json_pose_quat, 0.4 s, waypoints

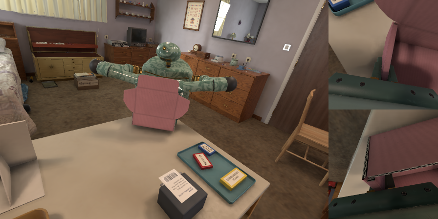R 546 -135 42, 49 0 -87, 1 100 0, 9. L 549 95 40, 49 0 -87, 0 -100 -1, 9. Base. Camera 1425 49 550, -89 -2 -45, -9 99 13
{"right": {"position": [0.546, -0.135, 0.042], "rotation": [0.255, 0.005, 0.967, -0.001], "gripper": 0.009}, "left": {"position": [0.549, 0.095, 0.040], "rotation": [0.003, -0.967, 0.003, -0.254], "gripper": 0.009}, "base": [0.000, 0.000, 0.000]}

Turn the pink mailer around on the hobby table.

{"right": {"position": [0.547, -0.136, 0.042], "rotation": [0.254, 0.009, 0.967, -0.003], "gripper": 0.007}, "left": {"rotation": [0.009, -0.967, 0.003, -0.256], "gripper": 0.007}, "base": [-0.003, 0.049, -0.060]}
